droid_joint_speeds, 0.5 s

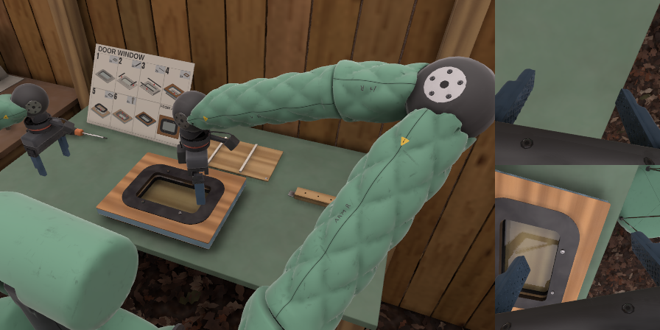R joints 149 33 -127 128 -49 67 145, 527 -82 206, 0 0 -100, -97 -26 0, 110. L joints 112 70 -99 118 -79 96 -55, 642 395 122, 0 0 -100, -98 22 0, 88. Torso joints 489. Base. Camera -175 -299 870, 76 11 -64, 14 -99 1

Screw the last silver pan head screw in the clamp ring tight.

[-0.03, 0.07, 0.06, 0.01, -0.03, 0.06, 0.02, 0.00, 0.00, 0.00, 0.00, 0.00, 0.00, 0.00, 0.00, 0.20, 0.000, 0.000, 0.000, 0.000]
